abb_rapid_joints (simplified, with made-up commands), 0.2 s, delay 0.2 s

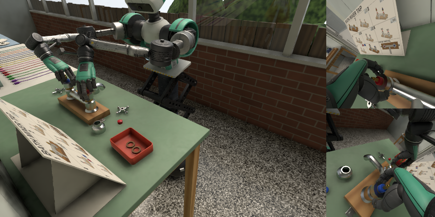R joints 103 19 -78 44 118 -93 -79, 617 -91 963, 0 0 -100, -29 96 0, 49, tips 15 15 124, 24 79 125, 6 79 125, -10 40 66, -22 40 59. L joints 104 20 -83 81 54 -107 100, 618 90 962, 0 -1 -100, -68 -73 0, 49, tips 15 -14 124, 24 -78 125, 6 -79 125, -10 -40 66, -22 -40 59. Torso joints 185. Base. Camera 943 839 1380, -61 -56 -56, -66 75 -4
T_ROB_R: MoveAbsJ [102.5,19.4,-77.5,43.7,118.2,-93.5,-78.7], v10, fine, tool0;
T_ROB_R: g_MoveTo 49.1;
T_ROB_R: Set_thumb [15.1,14.7,124.5];
T_ROB_R: Set_index [24.0,78.8,125.3];
T_ROB_R: Set_middle [6.0,78.8,125.5];
T_ROB_R: Set_ring [-9.8,40.5,66.1];
T_ROB_R: Set_little [-21.9,39.8,58.7];
T_ROB_L: MoveAbsJ [104.0,20.3,-83.2,81.1,54.4,-106.7,99.9], v10, fine, tool0;
T_ROB_L: g_MoveTo 49.2;
T_ROB_L: Set_thumb [15.4,-14.4,124.3];
T_ROB_L: Set_index [24.1,-78.3,125.1];
T_ROB_L: Set_middle [6.1,-79.1,125.2];
T_ROB_L: Set_ring [-10.0,-40.4,65.6];
T_ROB_L: Set_little [-21.8,-39.8,59.0];
Set_torso [184.7];
Set_base [0.0,0.0,0.0];

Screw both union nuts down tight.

T_ROB_R: MoveAbsJ [102.8,18.3,-77.6,42.0,118.1,-94.7,-80.2], v40, fine, tool0;
T_ROB_R: g_MoveTo 49.6;
T_ROB_R: Set_thumb [15.4,14.5,124.5];
T_ROB_R: Set_index [24.0,78.9,125.3];
T_ROB_R: Set_ring [-9.8,40.4,65.7];
T_ROB_R: Set_little [-20.9,38.8,59.7];
T_ROB_L: MoveAbsJ [103.9,19.7,-83.2,80.2,54.4,-107.7,100.6], v20, fine, tool0;
T_ROB_L: g_MoveTo 49.4;
T_ROB_L: Set_thumb [15.2,-13.8,124.3];
T_ROB_L: Set_index [24.1,-78.4,125.1];
T_ROB_L: Set_middle [6.1,-78.4,125.3];
T_ROB_L: Set_ring [-10.0,-40.4,65.4];
T_ROB_L: Set_little [-20.8,-38.8,59.9];
